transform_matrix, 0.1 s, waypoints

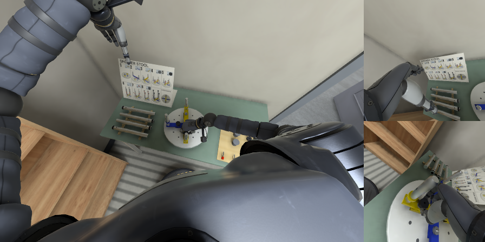R 379 -159 85, 0 1 -100, 51 86 1, 8, tips 12 37 121, 15 76 124, 7 45 63, -10 42 56, -22 42 51. L 603 24 540, 0 0 -100, -100 0 0, 96, tips 15 12 123, 21 -106 124, 4 -106 125, -13 -107 122, -28 -104 102. Base. Head -20 62. Camera 110 -23 820, 44 -16 -88, -34 -94 0
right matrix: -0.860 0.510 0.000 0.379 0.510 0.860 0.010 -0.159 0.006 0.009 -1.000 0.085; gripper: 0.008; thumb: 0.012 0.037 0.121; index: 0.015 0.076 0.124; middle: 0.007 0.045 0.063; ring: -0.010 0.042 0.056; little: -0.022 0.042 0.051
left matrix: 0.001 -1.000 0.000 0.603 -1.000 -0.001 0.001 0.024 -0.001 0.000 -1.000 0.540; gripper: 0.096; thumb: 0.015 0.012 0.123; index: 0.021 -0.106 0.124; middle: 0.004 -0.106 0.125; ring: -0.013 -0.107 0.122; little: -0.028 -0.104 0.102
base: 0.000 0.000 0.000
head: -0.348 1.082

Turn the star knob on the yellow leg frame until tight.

right matrix: -0.837 0.547 0.003 0.382 0.547 0.837 0.004 -0.158 0.000 0.005 -1.000 0.087; gripper: 0.000; thumb: 0.024 0.081 0.089; index: 0.027 0.015 0.088; middle: 0.007 0.044 0.063; ring: -0.009 0.041 0.057; little: -0.021 0.042 0.051
left matrix: 0.001 -1.000 0.000 0.603 -1.000 -0.001 0.000 0.025 0.000 0.000 -1.000 0.540
base: 0.000 0.000 -0.001
head: -0.345 1.081
